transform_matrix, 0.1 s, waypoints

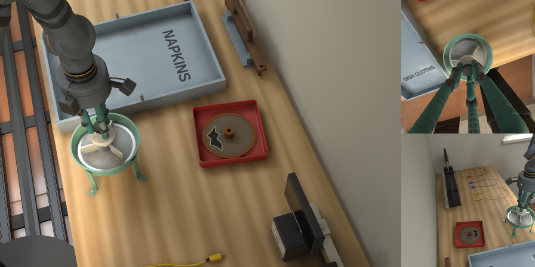R 390 72 167, -1 0 -100, 33 -94 0, 27. Camera 452 -657 1187, 12 53 -84, 96 -28 -4
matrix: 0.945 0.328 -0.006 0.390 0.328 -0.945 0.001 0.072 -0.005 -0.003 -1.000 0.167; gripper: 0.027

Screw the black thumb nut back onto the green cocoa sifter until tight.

matrix: 0.948 0.317 -0.004 0.390 0.317 -0.948 0.002 0.072 -0.003 -0.003 -1.000 0.165; gripper: 0.022
